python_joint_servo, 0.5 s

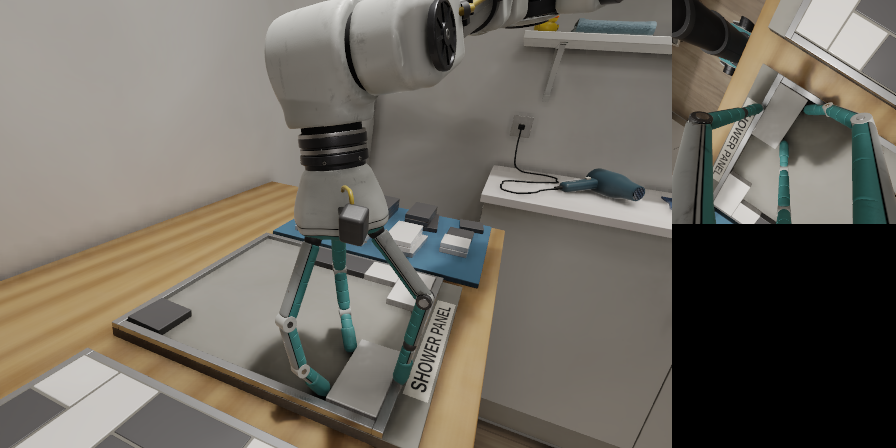R joints 89 33 -108 113 94 -74 80, 448 -70 28, -21 2 -98, 98 -4 -21, 70, tips 0 -44 200, 35 21 199, -34 20 199. Torso joints 463. Base. Camera 373 253 303, 30 -88 -36, -93 -35 8
arm.servo_j([1.555, 0.581, -1.890, 1.975, 1.636, -1.298, 1.396])
arm.gripper.move(0.070)
arm.move_thumb(0.000, -0.044, 0.200)
arm.move_index(0.035, 0.021, 0.199)
arm.move_middle(-0.034, 0.020, 0.199)
torso.move(0.463)
base.move(0.000, 0.000, 0.000)

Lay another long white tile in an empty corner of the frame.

arm.servo_j([1.594, 0.649, -1.878, 2.009, 1.656, -1.328, 1.360])
arm.gripper.move(0.079)
arm.move_thumb(0.000, -0.045, 0.200)
arm.move_index(0.039, 0.022, 0.199)
arm.move_middle(-0.042, 0.024, 0.200)
